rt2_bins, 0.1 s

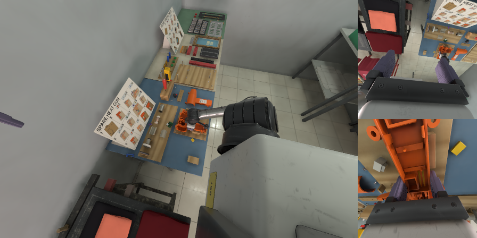R 183 -433 914, 1 -9 -100, 0 100 -9, 51. L 505 -21 1521, 0 0 -100, 0 -100 0, 94. Base. Head -75 63. Camera 176 -61 1717, 12 -44 -89, -97 -26 0

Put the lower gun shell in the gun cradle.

0 128 128 128 128 128 128 142 128 128 128 128 128 128 0 128 128 128 128 128
